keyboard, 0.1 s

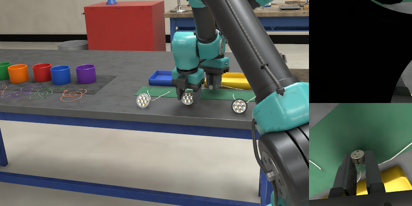R 199 418 1253, -1 100 -3, -77 1 64, 16. L 97 416 1136, 6 97 23, 84 8 -54, 48. Camera 449, -2 36 93, 100 5 0

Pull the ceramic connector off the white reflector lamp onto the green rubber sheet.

R> d1 f4 w1 x16 L> f1 x10
